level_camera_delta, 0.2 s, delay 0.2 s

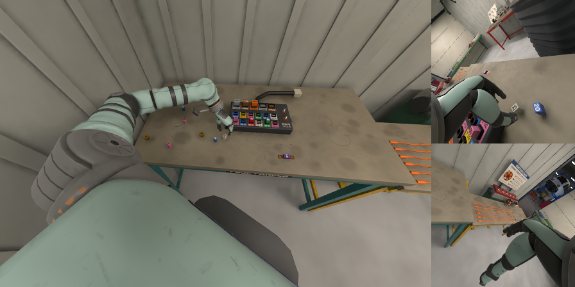R 584 198 -62, 0 100 0, 87 0 50, 81, tips 13 -10 103, 18 89 104, 3 90 105. L 29 522 410, 0 100 -1, -84 0 55, 22, tips 13 -15 104, 13 -63 105, 6 -37 62. Base. Camera 575, -2 83 55, 100 2 0

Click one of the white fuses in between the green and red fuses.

R500500500 L499522499501498500493t500495500i500506500m500500500 B500500500
